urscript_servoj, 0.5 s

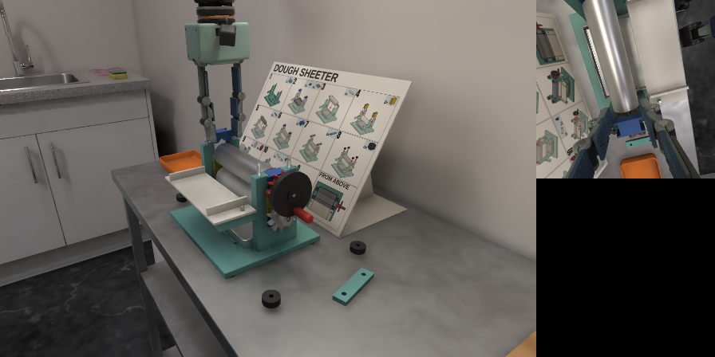R joints -4 34 32 99 -21 53 -48, 478 231 982, 0 0 -100, -100 -2 0, 41. Torso joints 386. Base. Camera 186 -389 1171, 49 78 -40, 84 -54 -2
servoj([-0.0632, 0.5857, 0.5502, 1.7296, -0.3676, 0.9268, -0.8309])
rq_move(179)
set_torso([0.386])
set_base([0.000, 0.000, 0.0000])

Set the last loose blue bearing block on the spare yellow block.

servoj([-0.0741, 0.6157, 0.5341, 1.7427, -0.3865, 0.8859, -0.8182])
rq_move(182)
